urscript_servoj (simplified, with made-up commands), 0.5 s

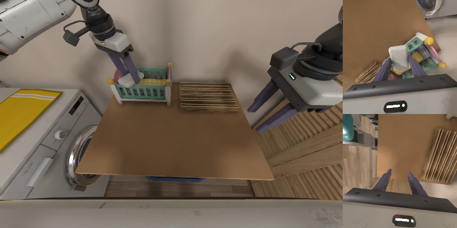R joints 109 66 -88 127 -74 100 -27, 351 -265 180, 5 0 -100, 100 -3 5, 60. L joints 95 36 -78 84 90 -94 14, 559 167 186, 17 -12 -98, 57 82 -1, 59. Torso joints 391. Base. Head 0 52. Camera 145 0 465, 62 0 -79, 0 -100 0
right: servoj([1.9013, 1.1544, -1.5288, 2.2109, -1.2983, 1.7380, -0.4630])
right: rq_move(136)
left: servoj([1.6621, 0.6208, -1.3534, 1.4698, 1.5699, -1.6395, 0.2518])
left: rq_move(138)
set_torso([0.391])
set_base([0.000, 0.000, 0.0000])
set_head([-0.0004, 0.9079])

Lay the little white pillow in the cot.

left: servoj([1.6688, 0.5554, -1.3726, 1.2616, 1.4939, -1.6317, 0.3897])
left: rq_move(156)
